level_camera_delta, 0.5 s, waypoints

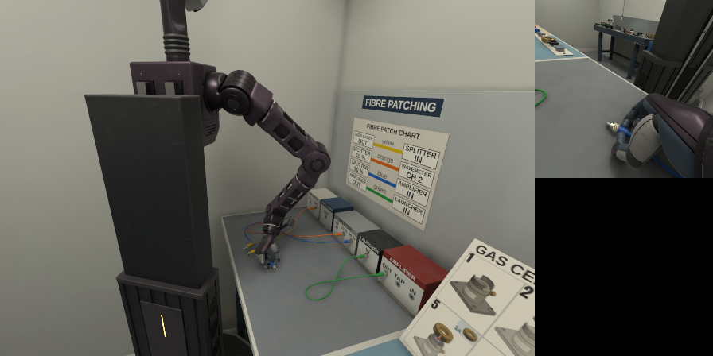R 23 579 692, 31 88 -37, -76 -1 -65, 1, tips 15 26 90, 16 44 91, 6 36 56, -8 33 51, -17 33 46. Base. Camera 576, 0 34 94, 100 -1 0

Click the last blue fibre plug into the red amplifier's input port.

R507465497501497499499t500503498i501495497m500501497r500501497l500501498 B500500500
